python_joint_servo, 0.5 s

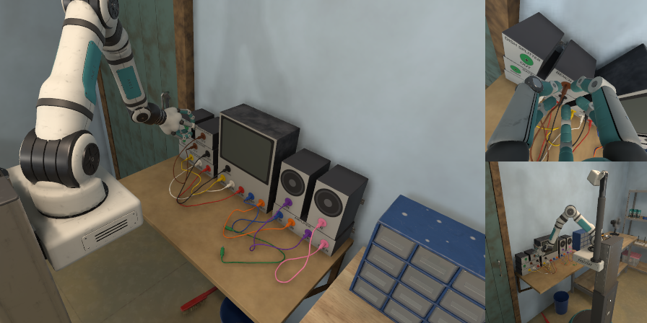R joints -41 38 118 57 -41 83, 615 294 250, 84 -1 -54, -17 -95 -25, 35, tips 0 -26 146, 25 -8 146, 15 21 147, -15 20 147, -24 -8 146. Torso joints 894. Base. Camera -96 -623 853, 63 55 -55, 69 -72 7
arm.servo_j([-0.708, 0.655, 2.055, 1.001, -0.716, 1.449])
arm.gripper.move(0.035)
arm.move_thumb(0.000, -0.026, 0.146)
arm.move_index(0.025, -0.008, 0.146)
arm.move_middle(0.015, 0.021, 0.147)
arm.move_ring(-0.015, 0.020, 0.147)
arm.move_little(-0.024, -0.008, 0.146)
torso.move(0.894)
base.move(0.000, 0.000, 0.000)

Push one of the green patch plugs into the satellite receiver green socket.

arm.servo_j([-0.734, 0.608, 2.135, 1.004, -0.720, 1.448])
arm.gripper.move(0.024)
arm.move_thumb(0.000, -0.020, 0.145)
arm.move_index(0.018, -0.006, 0.144)
arm.move_middle(0.010, 0.014, 0.144)
arm.move_ring(-0.010, 0.014, 0.144)
arm.move_little(-0.017, -0.006, 0.144)
